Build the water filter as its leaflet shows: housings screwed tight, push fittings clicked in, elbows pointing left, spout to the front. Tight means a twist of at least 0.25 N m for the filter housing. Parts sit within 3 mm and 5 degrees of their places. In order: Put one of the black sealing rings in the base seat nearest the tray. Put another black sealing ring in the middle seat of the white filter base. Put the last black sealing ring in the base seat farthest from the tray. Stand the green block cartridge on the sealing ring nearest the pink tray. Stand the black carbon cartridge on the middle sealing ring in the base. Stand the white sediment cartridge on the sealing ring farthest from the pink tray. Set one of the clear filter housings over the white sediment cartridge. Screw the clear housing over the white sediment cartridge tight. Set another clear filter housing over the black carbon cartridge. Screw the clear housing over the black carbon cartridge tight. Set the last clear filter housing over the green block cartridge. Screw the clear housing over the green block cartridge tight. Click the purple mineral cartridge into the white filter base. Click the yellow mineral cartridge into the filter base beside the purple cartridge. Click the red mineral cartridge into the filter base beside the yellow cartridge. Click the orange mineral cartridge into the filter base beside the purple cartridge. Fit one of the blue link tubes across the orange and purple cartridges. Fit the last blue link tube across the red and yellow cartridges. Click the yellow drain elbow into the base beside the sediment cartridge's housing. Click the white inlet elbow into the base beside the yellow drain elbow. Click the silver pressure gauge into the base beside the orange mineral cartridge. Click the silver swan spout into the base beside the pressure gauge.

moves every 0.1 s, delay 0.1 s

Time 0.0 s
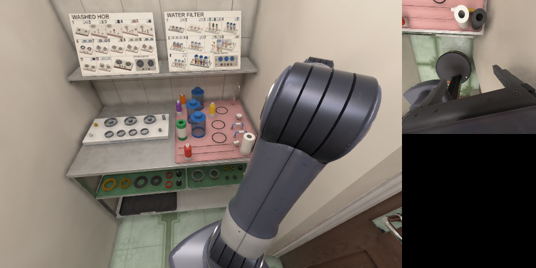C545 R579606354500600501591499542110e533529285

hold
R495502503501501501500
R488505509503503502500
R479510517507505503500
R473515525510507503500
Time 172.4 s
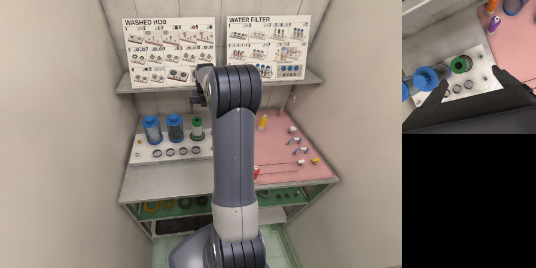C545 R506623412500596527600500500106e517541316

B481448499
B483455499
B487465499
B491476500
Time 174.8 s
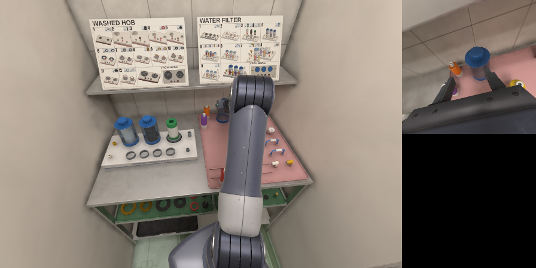C545 R536637447491558581599501511070e532554332

R513504530510498501500
R509505529508499500500
R504504521
R501503512502500500500
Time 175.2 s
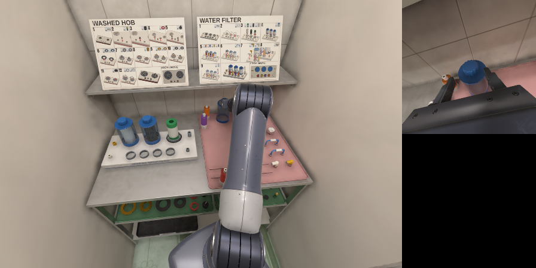C545 R542640461488546588599500513070e536565341

hold
hold
R499498499
hold
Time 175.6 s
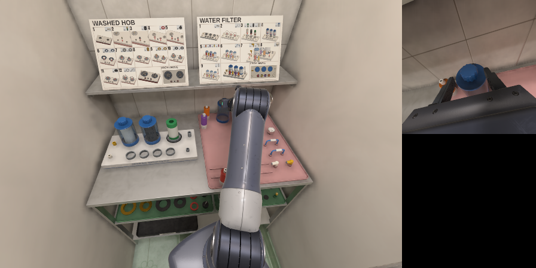C545 R542640463488545589599499513070e536567342

hold
hold
R499502506
R498506513
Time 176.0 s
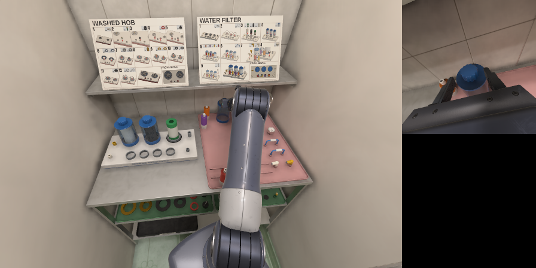C545 R542640464488545589599499513070e536567343

R497509517
R497509518
R498506514
R499503509
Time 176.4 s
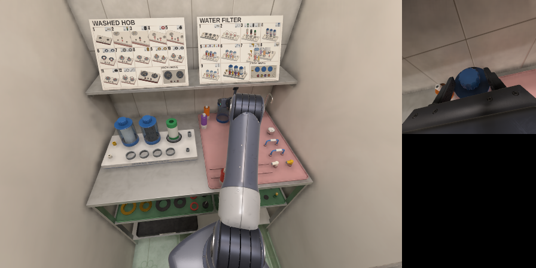C545 R541645471488545589599499513070e536574347

R499500504
hold
hold
hold
R501499498500500500466
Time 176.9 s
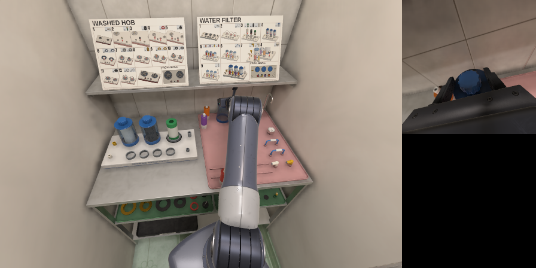C545 R541645473488545589599499513070e536577349

hold
R500499499
hold
hold
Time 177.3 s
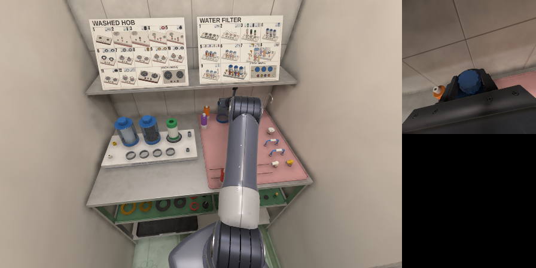C545 R541645473488545589599500513048e536577349

hold
hold
hold
R500490498
R499481495
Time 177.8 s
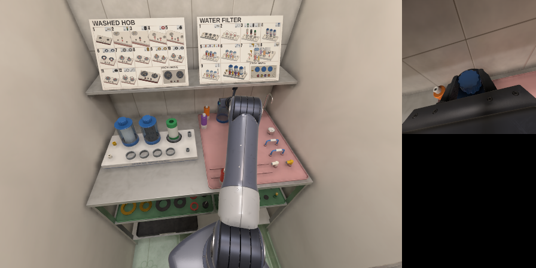C545 R541645473488545589599499513047e536577349

R496477484500499501500
R492481472499499500500
R487487460498499499500
R482492453496499499500
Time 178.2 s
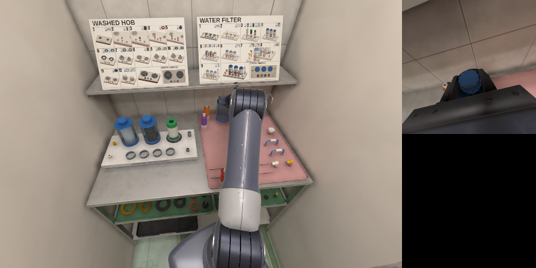C545 R538637465487546588599500514047e535568343

R479490451494499499500
R477485453492499499500
R476482461491499499500
R477480469492500499500
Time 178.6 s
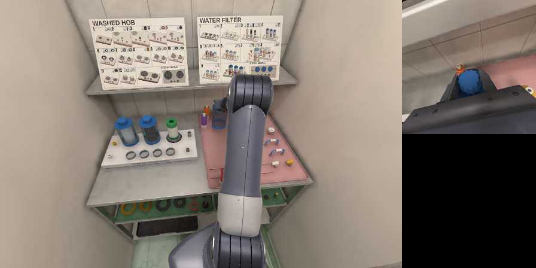C545 R529633445487555583599500516047e530552331

R476478473493501499500
R471473473494501499500
R467469474496502499500
R465467475498504499500
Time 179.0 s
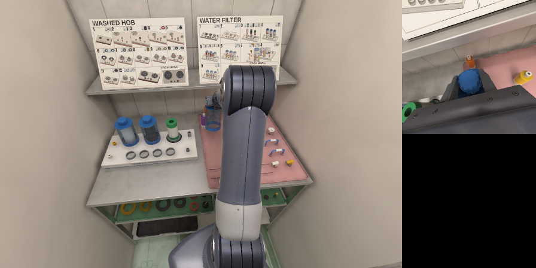C545 R515621431489564576599500514047e522540315

R464467476501505500500
R464468477504505501500
R463469477505506501500
R463471478505507501500
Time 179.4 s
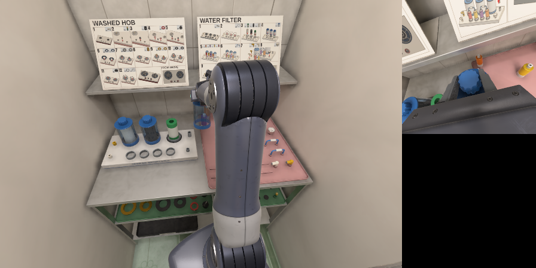C545 R501609423494561579600500507047e518535304

R462472480506507501500
R460476483507507500500
R456480489507507500500
R453486499507506501500
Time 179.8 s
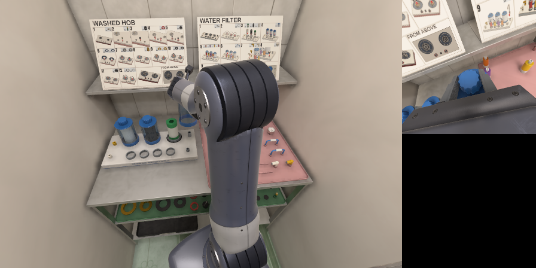C545 R483598415503554584600500497047e512532295

R455494507507506501500
R464504511506505500500
R474511510504503500500
R486513506502501500500
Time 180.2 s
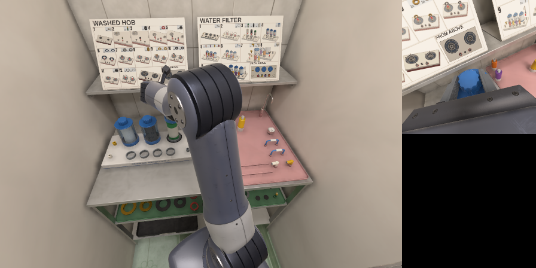C545 R465598418510546588599501488047e503535301

R495510502
hold
hold
R502499499
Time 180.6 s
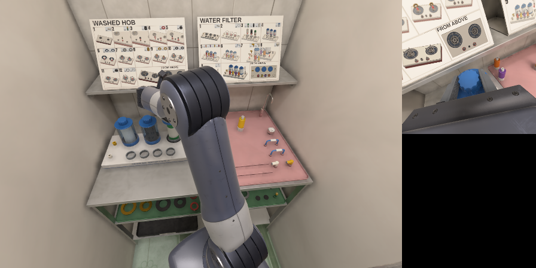C545 R462601419510545588599501488047e499538304

hold
hold
R501508500
R501519501
R501530501
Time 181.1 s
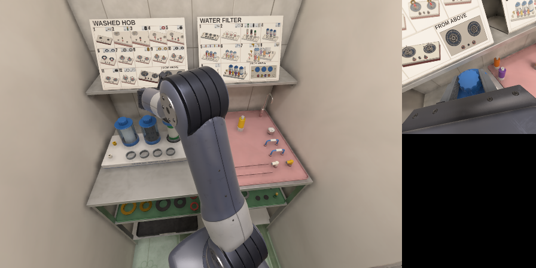C545 R463604419511545588599501488047e498538305

R501535499
R501539499
R501539499
R501535499
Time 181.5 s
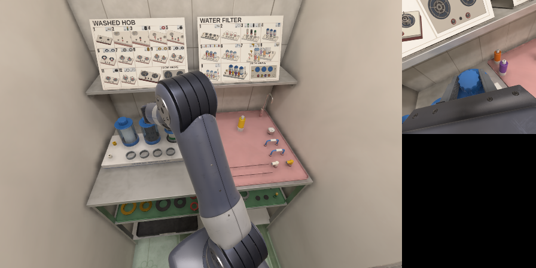C545 R463621420511545589599501488047e495543311

R501529499
R501521499
R501512499
R501505498
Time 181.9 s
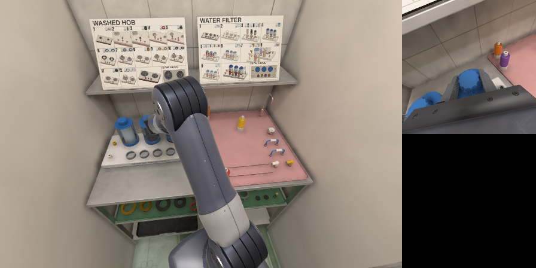C545 R463633420511546588599500488048e490548317

hold
hold
R501500499500500500540
R501500499500500500540
R501500500500500500540
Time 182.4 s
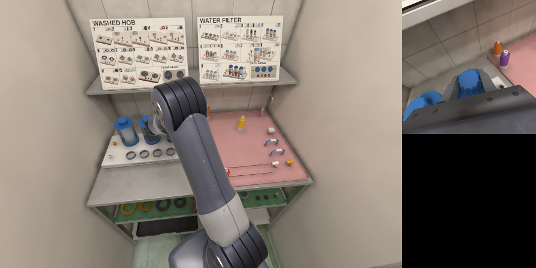C545 R463634420511545588599500488054e490549317

R501499500500500500540
R501499499500500500538
hold
hold
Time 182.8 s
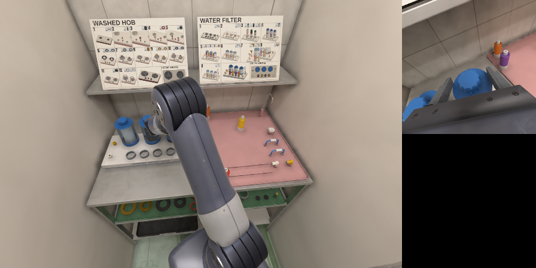C545 R463634420511545588599500488086e490549317

hold
R501499500
hold
hold
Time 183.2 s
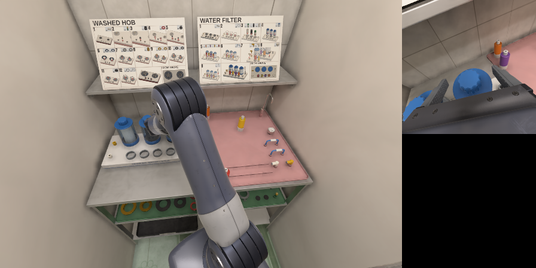C545 R463634420511545588599500488106e490549317

R501501499496498501500
R500503499492495501500
R500505499488493501500
R500507499484492501500
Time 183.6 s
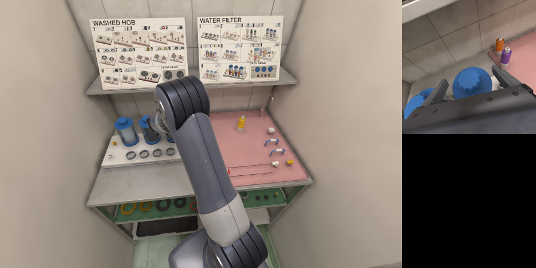C545 R462635420506553585600500493106e492548317

R500506499483491500500
R499505499484491500500
R499506498484491499500
R500506497483490498500
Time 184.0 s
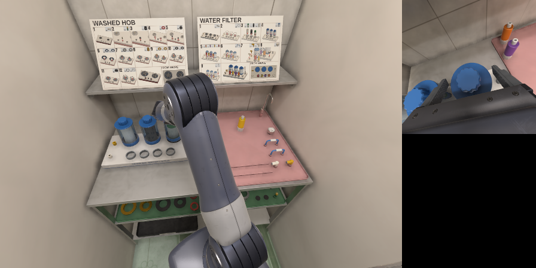C545 R462638420496571570600500505106e496546318

R500506496483490498500
R499506497483490498500
R499506497483490497500
R500505496484491497500
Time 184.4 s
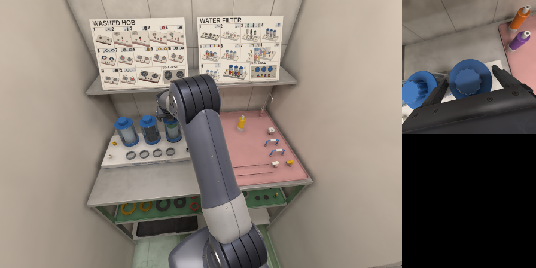C545 R461640419490587549598500520106e498549322

R501505496484491496500
R502505497484490495500
R502506497484490494500
R502506497485491494500
